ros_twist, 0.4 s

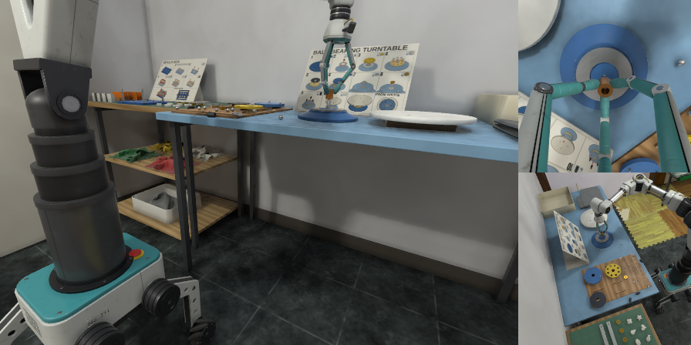R 614 -433 873, -2 2 -100, -21 98 2, 18, tips 0 -15 198, 14 8 199, -13 8 199. Base. Camera -245 -678 879, 81 49 -33, 52 -85 2

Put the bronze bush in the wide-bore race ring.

twist: {linear: {x: -0.002, y: -0.002, z: -0.003}, angular: {x: 0.00, y: 0.00, z: 0.00}}
gripper: {position: 0.003}
thumb: {thumb_x: 0.000, thumb_y: 0.000, thumb_z: 0.000}
index: {index_x: 0.000, index_y: 0.000, index_z: 0.000}
middle: {middle_x: 0.000, middle_y: 0.000, middle_z: 0.000}
cmd_vel: {linear: {x: 0.000, y: 0.000}, angular: {z: 0.000}}
